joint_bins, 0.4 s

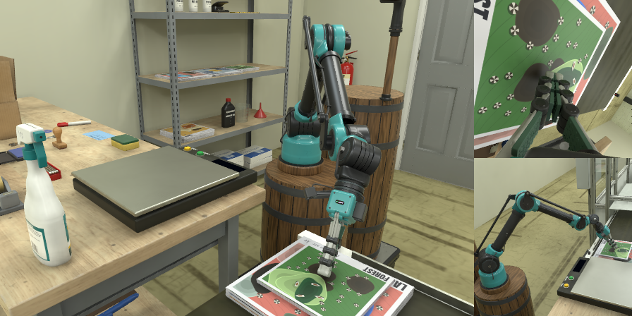R joints -44 41 123 -23 59 -51, 880 496 60, 59 12 -80, 78 16 61, 0. Camera 1494 831 558, -67 -65 -35, -70 71 1

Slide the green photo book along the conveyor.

128 128 128 128 128 128 0
